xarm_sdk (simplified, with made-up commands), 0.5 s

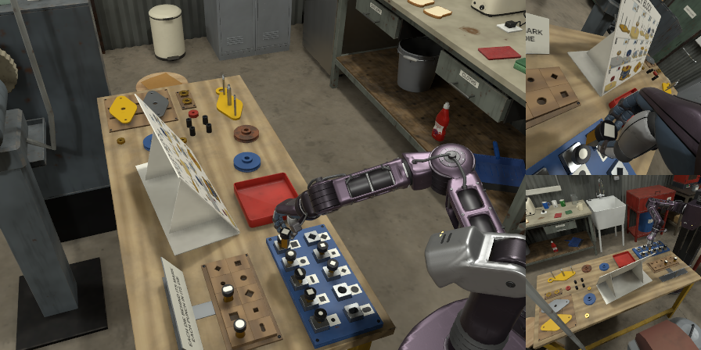R 564 -72 958, 0 0 -100, 99 12 0, 21, tips 12 22 105, 20 57 106, 4 54 105, -8 34 48, -18 34 43. Base. Camera -82 446 1843, 63 -43 -65, -57 -82 1
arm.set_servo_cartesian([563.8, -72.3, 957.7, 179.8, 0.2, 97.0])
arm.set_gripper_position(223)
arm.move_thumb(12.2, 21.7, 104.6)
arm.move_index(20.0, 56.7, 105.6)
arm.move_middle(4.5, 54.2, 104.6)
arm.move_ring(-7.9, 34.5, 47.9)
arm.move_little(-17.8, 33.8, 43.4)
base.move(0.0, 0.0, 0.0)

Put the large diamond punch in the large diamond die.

arm.set_servo_cartesian([585.9, -174.2, 930.7, 179.9, 0.3, 96.9])
arm.set_gripper_position(68)
arm.move_thumb(14.2, 39.2, 99.5)
arm.move_index(19.0, 46.1, 102.5)
arm.move_middle(5.5, 48.2, 102.6)
arm.move_ring(-8.9, 35.4, 47.0)
arm.move_little(-17.7, 34.3, 43.3)
base.move(0.0, -0.2, 0.0)
